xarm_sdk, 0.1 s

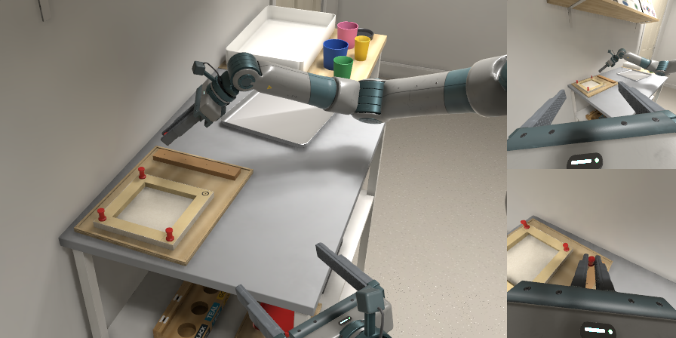R 841 -409 910, 73 7 -68, 10 -99 0, 16. L 527 205 1079, 56 -81 -16, -81 -58 12, 128. Base. Camera 514 849 1726, 7 -81 -58, -100 -9 0
right.set_servo_cartesian([840.6, -409.0, 910.2, 179.8, -47.3, 5.9])
right.set_gripper_position(107)
left.set_servo_cartesian([527.0, 205.1, 1079.3, 142.3, -78.6, -17.1])
left.set_gripper_position(850)
base.move(0.0, 0.0, 0.0)

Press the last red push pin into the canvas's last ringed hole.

right.set_servo_cartesian([798.8, -358.7, 915.0, 179.8, -47.3, 9.4])
right.set_gripper_position(0)
left.set_servo_cartesian([527.1, 205.0, 1079.3, 142.3, -78.6, -17.2])
base.move(0.0, -0.1, 0.0)
